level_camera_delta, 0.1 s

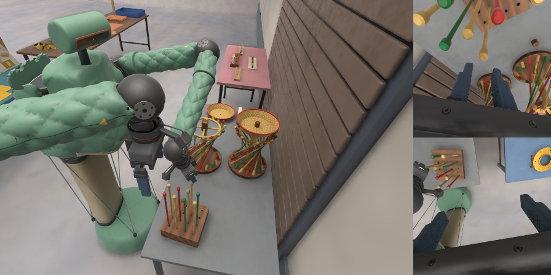R -110 422 347, 0 100 0, -8 0 -100, 110. L -24 745 588, 28 94 17, -52 0 86, 29. Base. Camera 1868, 4 66 75, 100 -5 0

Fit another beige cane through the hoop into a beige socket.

R501499502500500500500 L500506499500500500500 B500500500
